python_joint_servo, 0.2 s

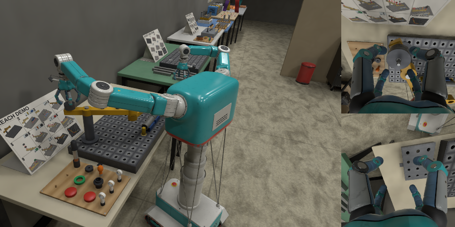R joints 84 83 -65 119 105 -92 -1, 395 -315 180, 0 1 -100, 54 84 1, 80, tips 0 -47 123, 47 0 123, 0 47 123, -47 0 123. L joints 92 83 -73 68 -80 103 -14, 492 531 248, 0 2 -100, 94 -35 -1, 63, tips 0 38 123, 38 0 123, 0 -38 123, -38 0 123. Torso joints 379. Base. Camera -593 1094 868, 52 -69 -50, -77 -63 7
right.servo_j([1.472, 1.442, -1.136, 2.074, 1.837, -1.610, -0.021])
right.gripper.move(0.080)
right.move_thumb(0.000, -0.047, 0.123)
right.move_index(0.047, 0.000, 0.123)
right.move_middle(0.000, 0.047, 0.123)
right.move_ring(-0.047, 0.000, 0.123)
left.servo_j([1.598, 1.442, -1.269, 1.190, -1.398, 1.806, -0.243])
left.gripper.move(0.063)
left.move_thumb(0.000, 0.038, 0.123)
left.move_index(0.038, 0.000, 0.123)
left.move_middle(0.000, -0.038, 0.123)
left.move_ring(-0.038, 0.000, 0.123)
torso.move(0.379)
base.move(0.000, 0.000, 0.000)

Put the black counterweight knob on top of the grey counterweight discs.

left.servo_j([1.631, 1.449, -1.263, 1.156, -1.410, 1.847, -0.225])
left.gripper.move(0.064)
left.move_ring(-0.039, 0.000, 0.123)
